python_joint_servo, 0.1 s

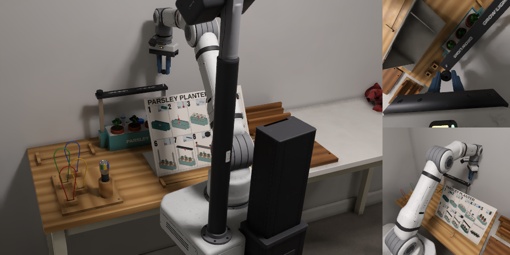R joints 11 36 66 0 77 -136, 686 -121 308, 1 0 -100, 82 57 1, 25. Torso joints 554. Base. Camera -875 784 984, 74 -50 -46, -55 -84 3
arm.servo_j([0.190, 0.631, 1.159, 0.000, 1.344, -2.371])
arm.gripper.move(0.025)
torso.move(0.554)
base.move(0.000, 0.000, 0.000)

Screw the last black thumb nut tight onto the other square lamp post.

arm.servo_j([0.189, 0.636, 1.178, 0.000, 1.321, -2.369])
arm.gripper.move(0.000)
base.move(0.000, 0.000, -0.001)
